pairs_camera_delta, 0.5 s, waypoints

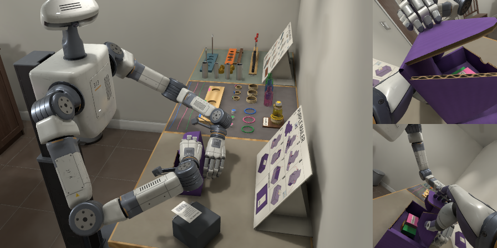R 2 116 1291, 4 29 96, 0 -96 29, 71, tips 14 4 124, 21 89 126, 4 90 125, -13 89 122, -27 91 109. L 80 189 1382, -17 94 30, 11 -29 95, 40, tips 15 -19 124, 21 -74 125, 4 -74 125, -12 -75 122, -27 -77 110. Base. Camera 1765, -3 -85 -53

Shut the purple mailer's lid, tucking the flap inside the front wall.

R: position x=-24 y=+7 z=+11 rotation rx=-0.1 ry=-0.1 rz=+0.0 grip=-1 thumb thumb_x=+1 thumb_y=+0 thumb_z=+0 index index_x=+0 index_y=+0 index_z=+0 middle middle_x=-1 middle_y=+0 middle_z=+0 ring ring_x=+0 ring_y=+0 ring_z=+0 little little_x=+0 little_y=+0 little_z=+0 | L: position x=+0 y=+0 z=+0 grip=-1 thumb thumb_x=+0 thumb_y=+0 thumb_z=+0 index index_x=+0 index_y=-1 index_z=+0 middle middle_x=+0 middle_y=+0 middle_z=+0 little little_x=+0 little_y=+0 little_z=+0 | base forward=+0 left=+0 turn_left=+0.0
